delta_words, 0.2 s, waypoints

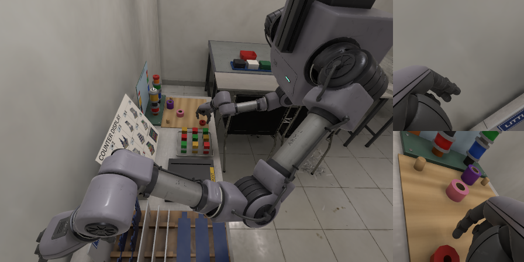R 95 768 945, -1 100 0, -74 -1 68, 36, tips 15 11 124, 24 81 126, 5 43 74, -11 41 66, -27 38 59. L -218 486 158, 0 100 2, 100 0 2, 96, tips 15 12 123, 26 -105 124, 5 -106 125, -16 -106 122, -40 -102 103. Base. Camera 1633, 5 68 74, 100 -7 0

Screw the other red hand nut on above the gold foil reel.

R right 1 down 2 open 1t500499500i500499500m500500500r500500499l500500500 L right 0 B500500500
